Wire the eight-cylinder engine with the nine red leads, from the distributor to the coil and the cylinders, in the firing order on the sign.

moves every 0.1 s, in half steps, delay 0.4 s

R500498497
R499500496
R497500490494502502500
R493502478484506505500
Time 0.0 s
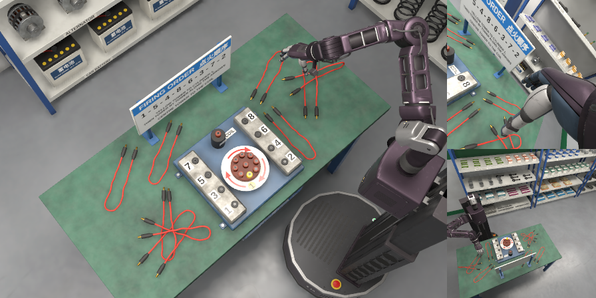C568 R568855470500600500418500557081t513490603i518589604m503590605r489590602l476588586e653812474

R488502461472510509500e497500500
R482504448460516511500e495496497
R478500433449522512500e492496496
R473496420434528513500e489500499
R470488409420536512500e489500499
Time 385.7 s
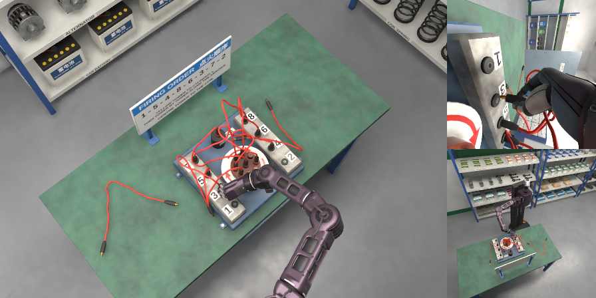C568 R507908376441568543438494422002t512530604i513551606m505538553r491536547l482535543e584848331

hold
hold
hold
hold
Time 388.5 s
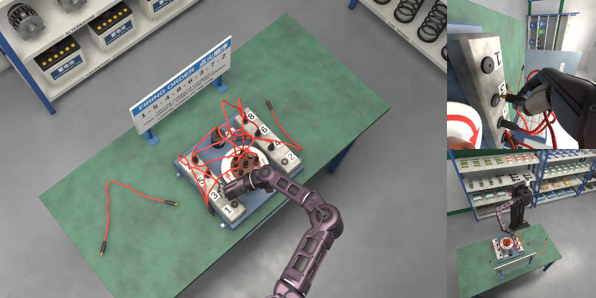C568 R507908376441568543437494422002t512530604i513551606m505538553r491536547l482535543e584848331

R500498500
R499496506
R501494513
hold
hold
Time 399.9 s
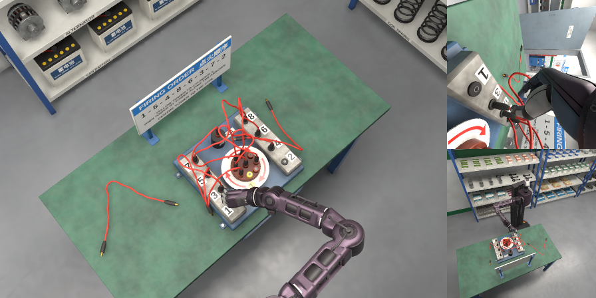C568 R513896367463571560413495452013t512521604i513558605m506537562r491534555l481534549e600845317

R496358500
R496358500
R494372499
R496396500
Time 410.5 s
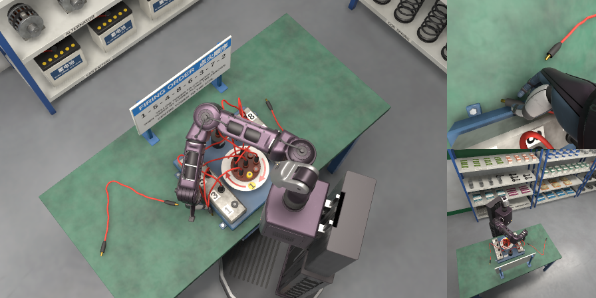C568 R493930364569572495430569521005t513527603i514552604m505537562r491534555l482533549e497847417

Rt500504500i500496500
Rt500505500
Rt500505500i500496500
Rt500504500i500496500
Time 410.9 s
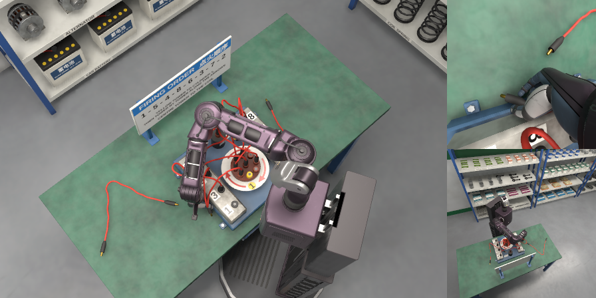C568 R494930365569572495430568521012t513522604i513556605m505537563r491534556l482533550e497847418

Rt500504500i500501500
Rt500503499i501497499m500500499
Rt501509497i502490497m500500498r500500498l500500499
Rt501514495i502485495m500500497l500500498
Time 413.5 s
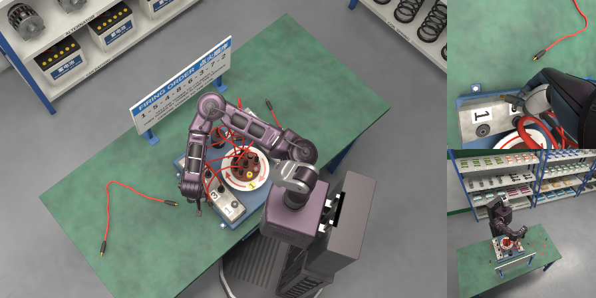C568 R494906366564575515424564506002t513530604i513550605m506538553r492536547l482536543e500823416

R508400505505442516500e569402493
R508400505504444514500e572422508
R508402505503444515500e575438520
R506412506503450515500e573452524
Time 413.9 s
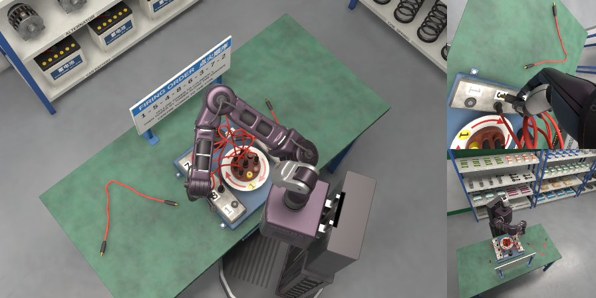C568 R494887368546579541421557479002t513530604i513550605m506538553r492536547l482536543e508804413

R505428504503458512500e564464521
R502452503502472506500e541480516
hold
hold
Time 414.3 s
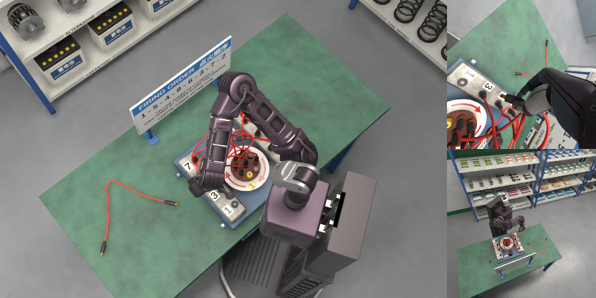C568 R495868369519581555428550452002t513530604i513550605m506538553r492536547l482536543e522791416

hold
hold
R501500497
hold
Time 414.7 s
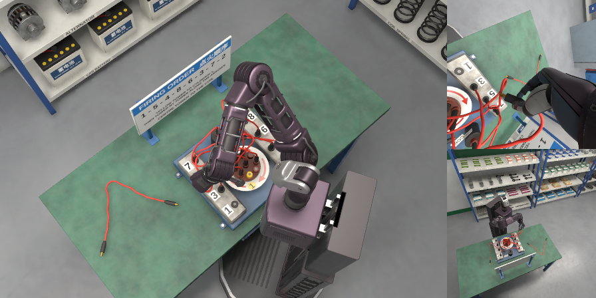C568 R495860370506581558435547441002t513530604i513550605m506538553r492536547l482536543e527788418

R499500496
hold
hold
R501500497
hold
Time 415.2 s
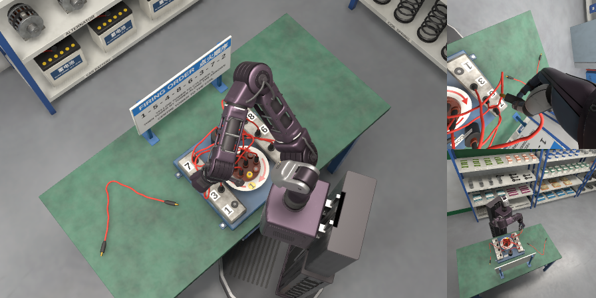C568 R495860370507581558435547441002t513530604i513550605m506538553r492536547l482536543e527788418

hold
B499498500
B496492500
B490481500
B484469501
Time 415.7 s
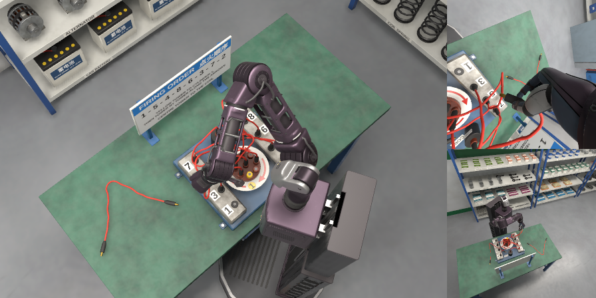C568 R495861370507581558435547441002t513530604i513550605m506538553r492536547l482536543e527788417

B478458501
B473450501
B470444501
B469442501
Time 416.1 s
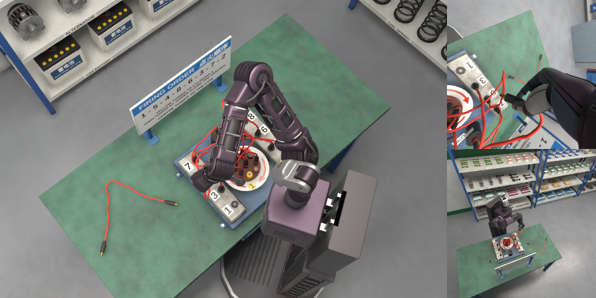C568 R497861373507581558435548441002t513530604i513550605m506538553r492536547l482536543e532788423

B469442501
B470445501
B474450501
B478458500
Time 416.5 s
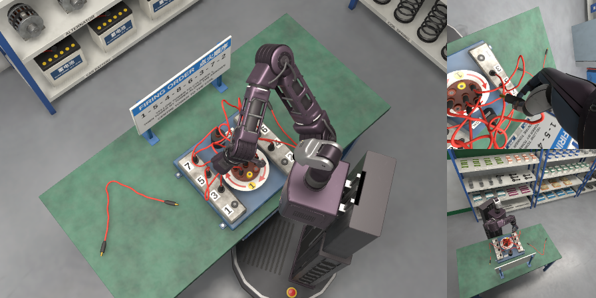C568 R516861390507581558435547441002t512530604i513550605m506538553r492536547l482536543e550788440

Rt507522491i504478491 B483469500
Rt506522491i504478490 B489481500
hold
hold
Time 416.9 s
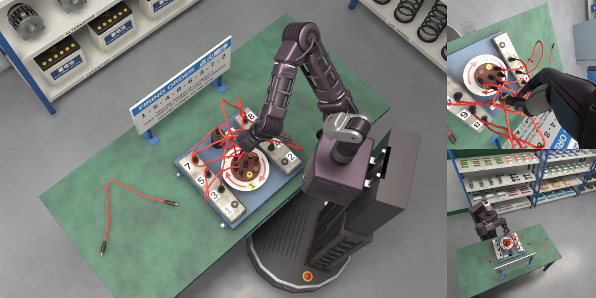C568 R534860407506581558435547441001t509530604i513550605m506538553r492536547l482536543e567788456

hold
hold
hold
hold
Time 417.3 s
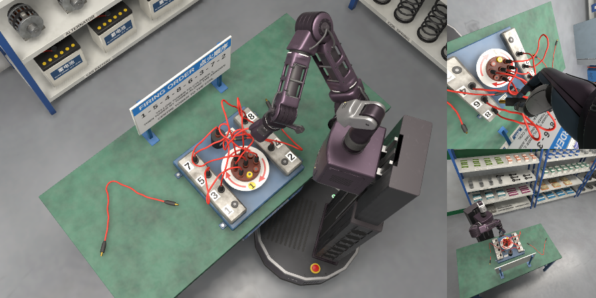C568 R540860412506581558435547441001t508530604i513549605m506538553r492536547l482536543e571788459

hold
hold
hold
hold
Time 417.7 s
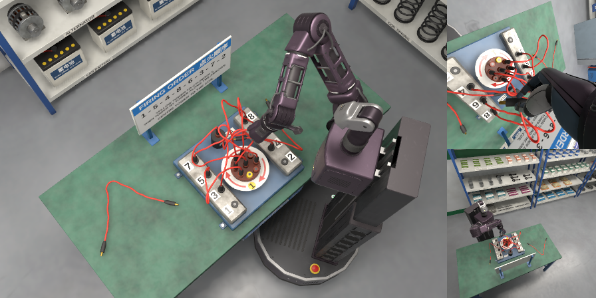C568 R539861412507581558435547441001t507530604i513549605m506538553r492536547l482536543e571788460

hold
hold
hold
hold
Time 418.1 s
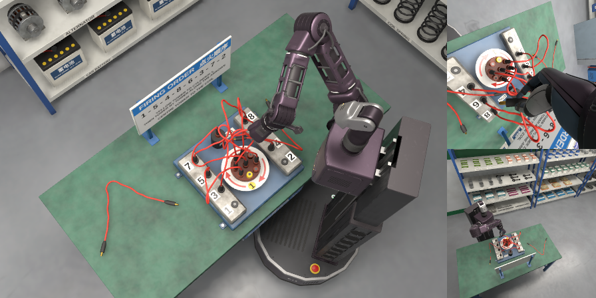C568 R539861412507581558435548441001t507530604i514549605m506538553r492536547l482536543e571788460

hold
hold
hold
Rt510522491i504480491
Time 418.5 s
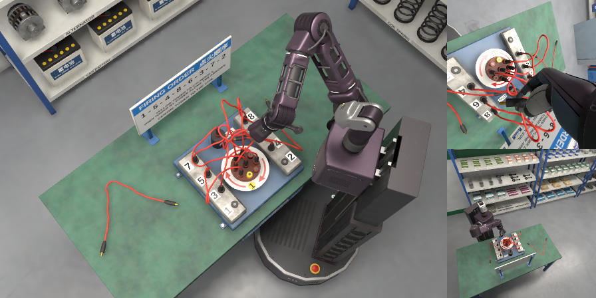C568 R539861412507581558435548441000t507530604i514549605m506538553r492536547l482536543e571788460

hold
hold
hold
hold
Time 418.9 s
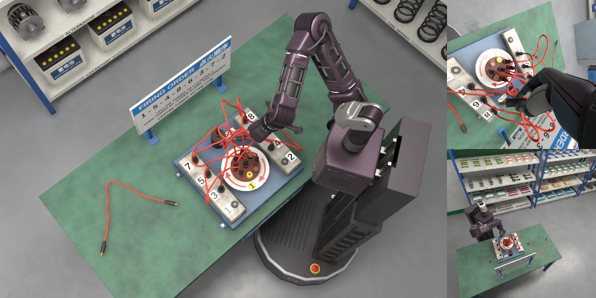C568 R539861412507581558435548441001t507530604i513549605m506538553r492536547l482536543e571788460

hold
hold
hold
hold
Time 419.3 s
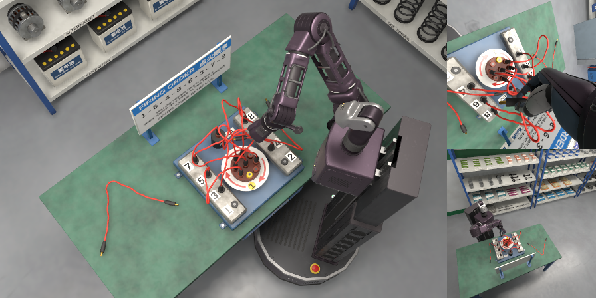C568 R539861412507581558435548441001t507530604i513549605m506538553r492536547l482536543e571788460

hold
hold
hold
hold
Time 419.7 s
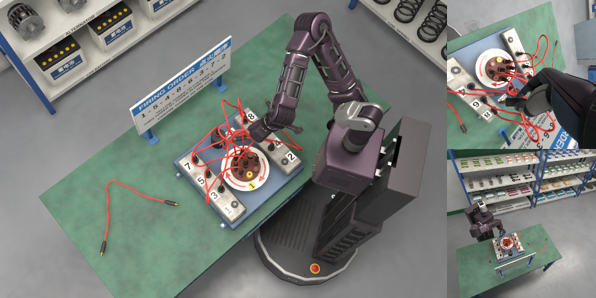C568 R539861412507581558435548441001t508530604i513549605m506538553r492536547l482536543e571788460

hold
hold
hold
hold
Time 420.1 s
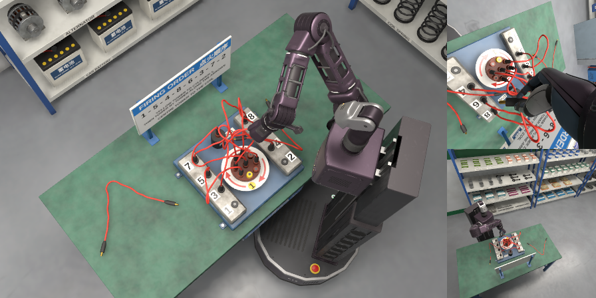C568 R539861412507581558435548441001t508530604i513549605m506538553r492536547l482536543e571788460

R501484497500490504500
R503466498500476507500
R507446500499460513500
R509438503497448514500
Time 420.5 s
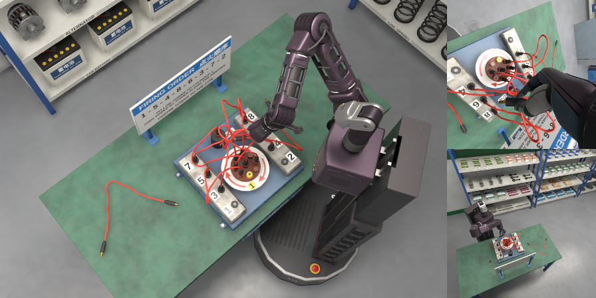C568 R539861412507581558435548441001t508530604i513549605m506538553r492536547l482536543e571788460

R508444509495442518500
R508456512494442516500
R508470516492440517500e545546573
R507478519492440517500e543556575
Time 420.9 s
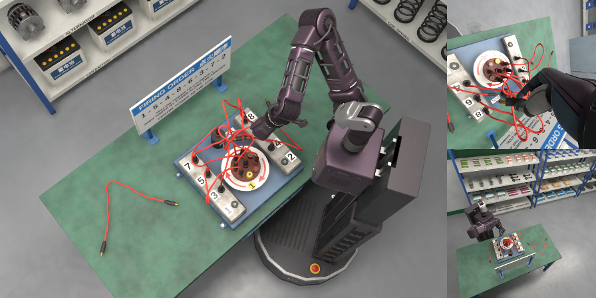C568 R540852412488582556447543427001t508530604i513549605m506538553r492536547l482536543e577789466

R509488521489440516500e541568576
R509496521488440515500e536578572
R508508523487440513500e539586568
R506518525486440511500e538590559
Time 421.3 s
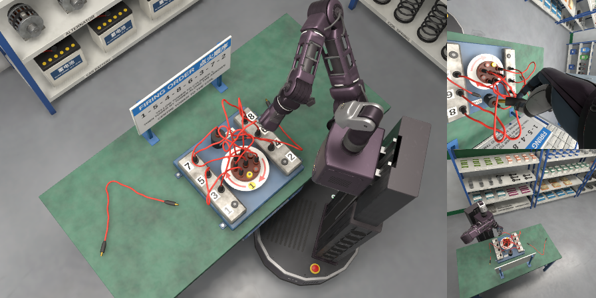C568 R540845415459581541476534409001t508530604i513549605m506538553r492536547l482536543e585797480

R506530525483440511500
R503542524483440511500
R503554524484440508500
R501566523483440506500
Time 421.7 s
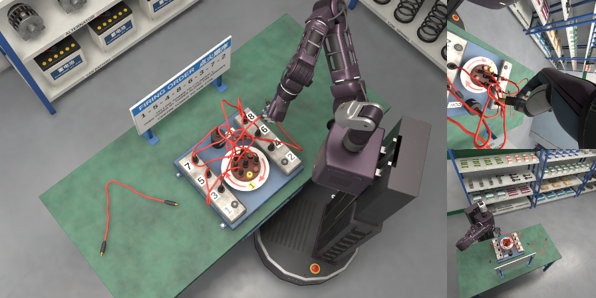C568 R541846419441579514510525404001t509530604i513549605m506538553r492536547l482536543e592812493

R500578522482440505500t504523490
R499588517481440503500
R495604508482442502500e483562504
R491616496481444500500e462556496
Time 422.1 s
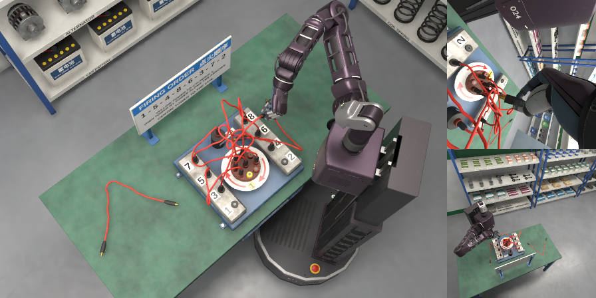C568 R542856423438576480546515412001t511530604i513549605m506538553r492536547l482536543e597830500

R483620480486454500500
R477610467490464499500
R473592453494476499500
R470572446496484500500t503522491
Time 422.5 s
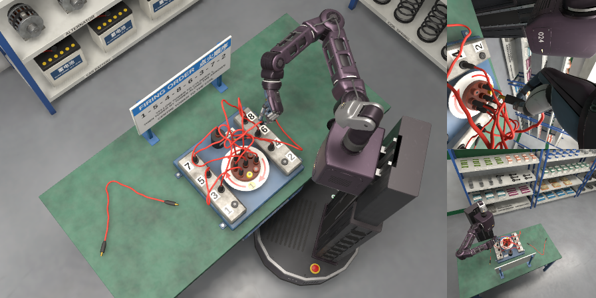C568 R541875424451571449575505434001t511530604i513549605m506538553r492536547l482536543e595843501

R471556447498490501500
R475542454498494501500e451522475
R486524471
R493510485500500500500
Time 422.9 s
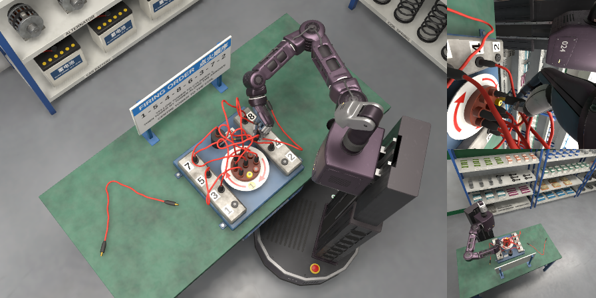C568 R537893416463568436586500450001t510530604i513549605m506538553r492536547l482536543e581853496

R500502496t506522491i504479490
hold
hold
hold
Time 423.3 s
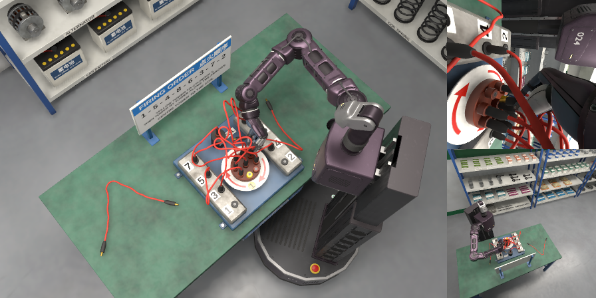C568 R534899410464567435588500452001t509530604i513549605m506538553r492536547l482536543e574856493

R501502497497500492500
R502504499494500483500
R502508499493500478500
R502508496496500479500
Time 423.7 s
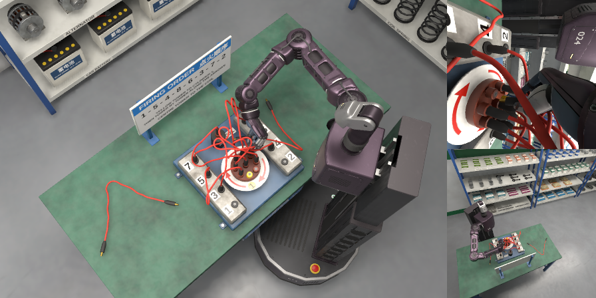C568 R534899410464567435588500452001t509530604i514549605m506538553r492536547l482536543e574856493

R502506496498500485500
hold
hold
hold
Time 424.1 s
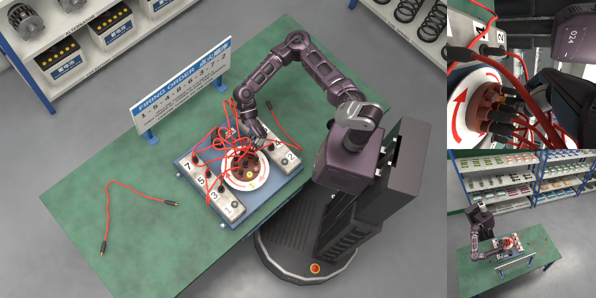C568 R534900411472568432587488452001t509530604i514549605m506538553r492536547l482536543e573858492

R500498500
R499496503
hold
hold
hold
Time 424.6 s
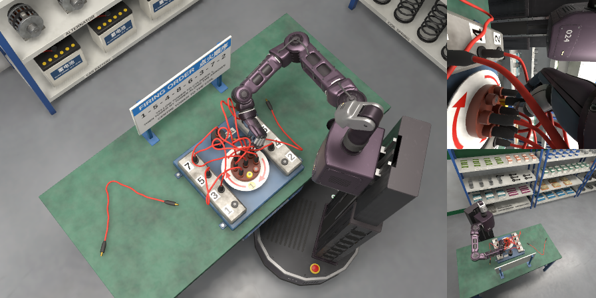C568 R535900411475569432586485452001t509530604i514549605m506538553r492536547l482536543e573859491

hold
hold
hold
hold
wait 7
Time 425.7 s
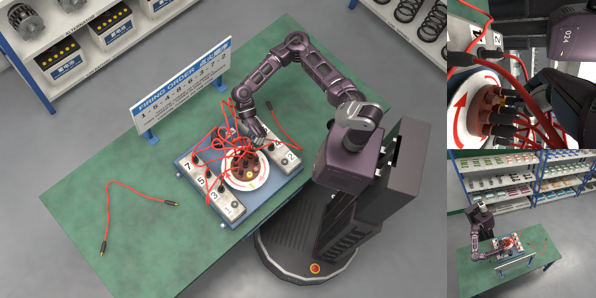C568 R534900411475569432586485452001t509530604i514549605m506538553r492536547l482536543e573859491

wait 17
R501508497
R501516497
R501520497
R501516497
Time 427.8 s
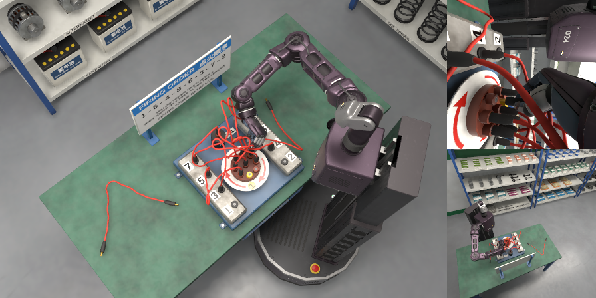C568 R534900411475569432586485452001t509530604i514549605m506538553r492536547l482536543e573859491

R501510497
hold
hold
hold
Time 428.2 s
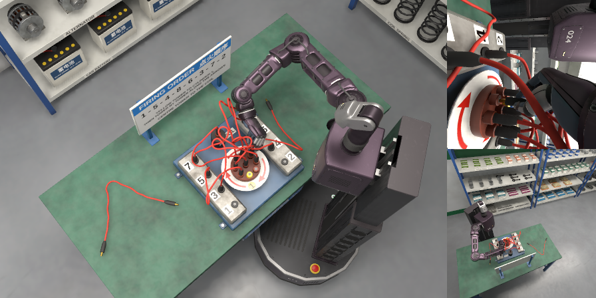C568 R534902411475569432587485452001t509530604i514549605m506538553r492536547l482536543e573860491

hold
hold
hold
hold
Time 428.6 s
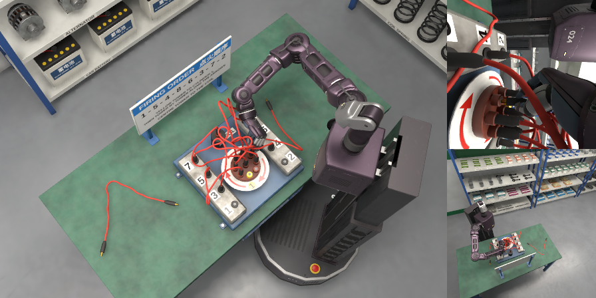C568 R535902411474568432587485452000t508530604i514549605m506538553r492536547l482536543e573860491

R500490496e498490501
R500480496e499486503
R498480497e499486503
hold
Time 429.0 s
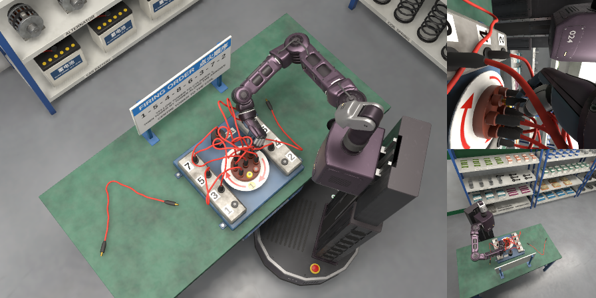C568 R535903411475569432587485452001t508530604i514549605m506538553r492536547l482536543e573860491

hold
hold
R502506496
R504512495
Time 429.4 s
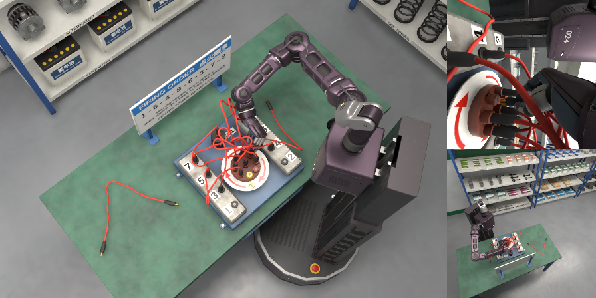C568 R534900411475569432587485452001t509530604i514549605m506538553r492536547l482536543e573858491

R505518497
R503518498
hold
hold
R498508497
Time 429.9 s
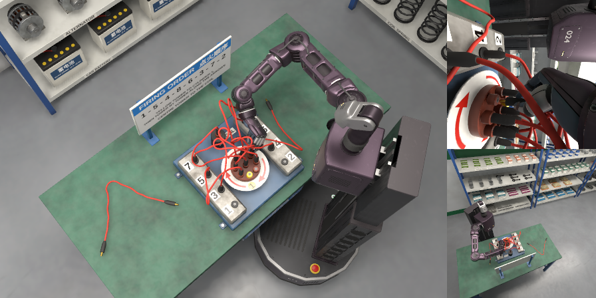C568 R535901411475569432587485452001t509530604i514549605m506538553r492536547l482536543e573859491

hold
hold
R498494497
R498482497
